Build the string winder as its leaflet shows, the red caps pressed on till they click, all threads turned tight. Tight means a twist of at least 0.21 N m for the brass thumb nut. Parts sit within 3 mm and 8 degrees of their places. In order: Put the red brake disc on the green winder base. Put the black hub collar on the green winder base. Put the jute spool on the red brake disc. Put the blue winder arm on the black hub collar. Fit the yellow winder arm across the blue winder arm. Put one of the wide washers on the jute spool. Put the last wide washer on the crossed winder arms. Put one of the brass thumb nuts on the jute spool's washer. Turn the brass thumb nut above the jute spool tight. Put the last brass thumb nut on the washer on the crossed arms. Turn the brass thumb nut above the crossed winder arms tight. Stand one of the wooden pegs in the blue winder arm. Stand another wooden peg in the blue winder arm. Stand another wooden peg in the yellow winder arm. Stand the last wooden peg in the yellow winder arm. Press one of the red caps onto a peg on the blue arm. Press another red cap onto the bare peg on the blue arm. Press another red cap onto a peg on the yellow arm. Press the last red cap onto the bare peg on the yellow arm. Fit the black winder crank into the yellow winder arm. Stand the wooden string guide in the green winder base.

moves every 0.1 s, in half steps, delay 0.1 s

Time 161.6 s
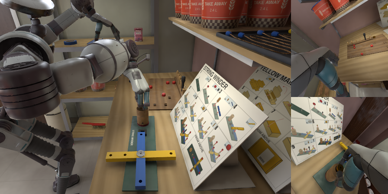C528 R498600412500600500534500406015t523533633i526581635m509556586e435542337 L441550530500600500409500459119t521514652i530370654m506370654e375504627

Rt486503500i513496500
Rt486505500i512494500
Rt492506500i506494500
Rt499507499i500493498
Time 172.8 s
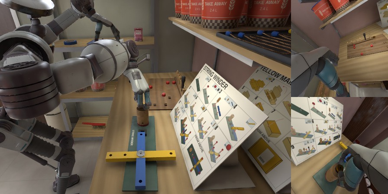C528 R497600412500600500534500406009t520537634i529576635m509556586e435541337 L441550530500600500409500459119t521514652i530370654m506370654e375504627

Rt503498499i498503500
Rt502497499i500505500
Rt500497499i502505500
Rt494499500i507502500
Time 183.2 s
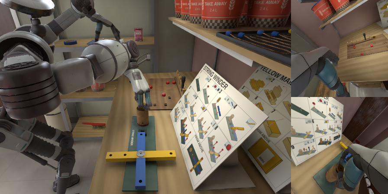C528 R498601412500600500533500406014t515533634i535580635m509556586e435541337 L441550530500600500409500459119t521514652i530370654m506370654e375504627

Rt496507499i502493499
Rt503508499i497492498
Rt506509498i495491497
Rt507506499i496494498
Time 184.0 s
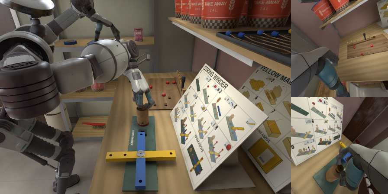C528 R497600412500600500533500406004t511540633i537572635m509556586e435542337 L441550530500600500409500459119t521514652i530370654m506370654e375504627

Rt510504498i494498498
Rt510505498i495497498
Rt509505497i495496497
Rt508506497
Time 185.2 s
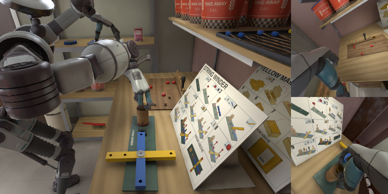C528 R498600412500600500533500406012t512535633i538579635m509556586e435541337 L441550530500600500409500459119t521514652i530370654m506370654e375504627

Rt501508499i499493498
Rt506509499i495491498
Rt507507499i495493498
Rt506505499
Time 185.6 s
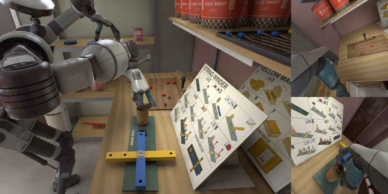C528 R498601412500600500533500406002t510541633i539571634m509556586e435541337 L441550530500600500409500459119t521514652i530370654m506370654e375504627

Rt507504499i496497498
Rt508503498i496497498
Rt509503498i494498498
Rt510504497i494498497
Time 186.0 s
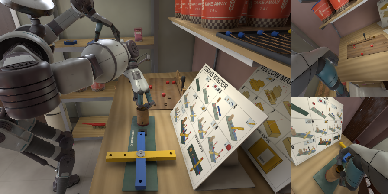C528 R497600412500600500533500406005t512539634i536572635m509556586e435542337 L441550530500600500409500459119t521514652i530370654m506370654e375504627

Rt510504497i494498497
Rt510505497i495497497
Rt509506497i496496498
Rt505499499i497501500
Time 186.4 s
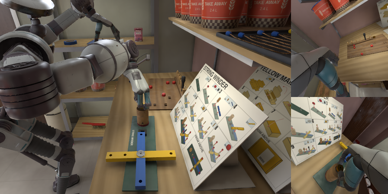C528 R497601412500600500534500406009t520536634i529577635m509556586e435542337 L441550530500600500409500459119t521514652i530370654m506370654e375504627

Rt503498499i499504500
Rt501497499i499505500
Rt498498499i502504500
Rt492500500i507501500
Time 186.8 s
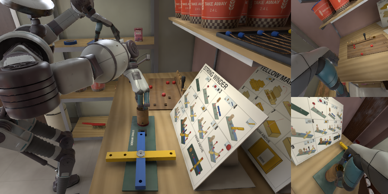C528 R498601412500600500534500406015t523533633i527581635m509556586e435541337 L441550530500600500409500459119t521514652i530370654m506370654e375504627

Rt487502500i513497500
Rt486505500i513494500
Rt491506500i508493500
Rt498507499i501493499
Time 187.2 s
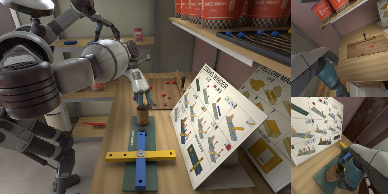C528 R498600412500600500533500406011t509536633i540578635m509556586e435541337 L441550530500600500409500459119t521514652i530370654m506370654e375504627

Rt504508499i496492498
Rt506509499i495492498
Rt506506499
Rt506504499i496496499
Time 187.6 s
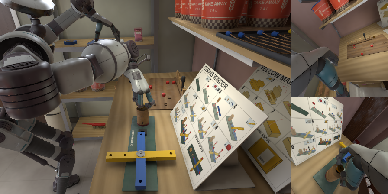C528 R497600412500600500533500406002t510541634i539571634m509556586e435541337 L441550530500600500409500459119t521514652i530370654m506370654e375504627

Rt507503498i495497498
Rt509503498i495498497
Rt510503498i495498497
Rt510504498i494498498
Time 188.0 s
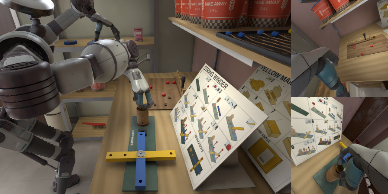C528 R497600412500600500534500406006t513538634i535573635m509556586e435542337 L441550530500600500409500459119t521514652i530370654m506370654e375504627

Rt510505498i494497498
Rt509505497i495496498
Rt508506497
Rt504499499i498503500
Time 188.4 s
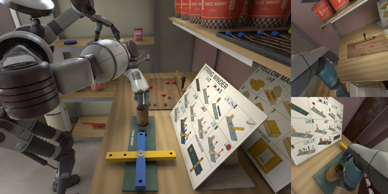C528 R497600412500600500534500406010t521536634i528576635m509556586e435542337 L441550530500600500409500459119t521514652i530370654m506370654e375504627

Rt502497499i499505500
Rt500497499i500505500
Rt495499500i505503500
Rt489501500i511499500
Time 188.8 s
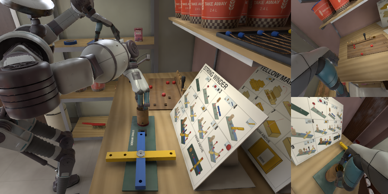C528 R498601412500600500534500406015t523533633i527581635m509556586e435541337 L441550530500600500409500459119t521514652i530370654m506370654e375504627

Rt486504500i514495500
Rt488506500i510493500
Rt495507499i504493499
Rt502508499i498492498
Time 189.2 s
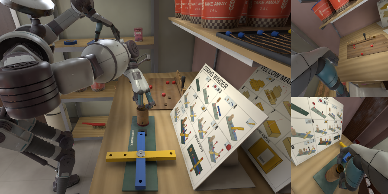C528 R498600412500600500533500406008t508537634i541576635m509556586e435541337 L441550530500600500409500459119t521514652i530370654m506370654e375504627

Rt506509498i495492497
Rt507506499
Ri496496499
Rt507503499i496497499
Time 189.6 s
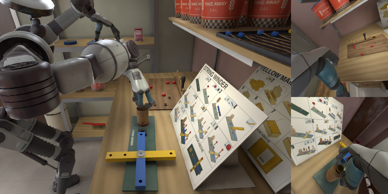C528 R497601412500600500533500406002t510541633i539571634m509556586e435541337 L441550530500600500409500459119t521514652i530370654m506370654e375504627

Rt508503498i495497498
Rt509503498i494498498
Rt510504498i494498498
Rt510504498i494497498
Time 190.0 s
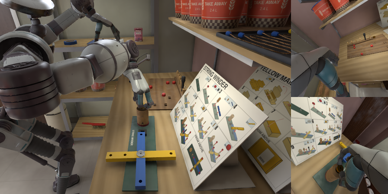C528 R497600412500600500534500406007t514538634i534574635m509556586e435542337 L441550530500600500409500459119t521514652i530370654m506370654e375504627

Rt510505497i495496497
Ri496496498
Rt504499499i497502500
Rt502498499i499504500
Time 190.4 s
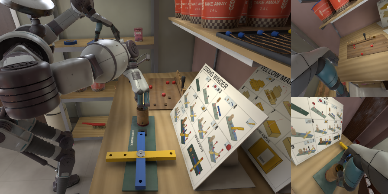C528 R497601412500600500534500406010t522536634i527577635m509556586e435542337 L441550530500600500409500459119t521514652i530370654m506370654e375504627

Rt501497499i500505500
Rt498498500i504504500
Rt492500500i509500500
Rt487503500i513496500
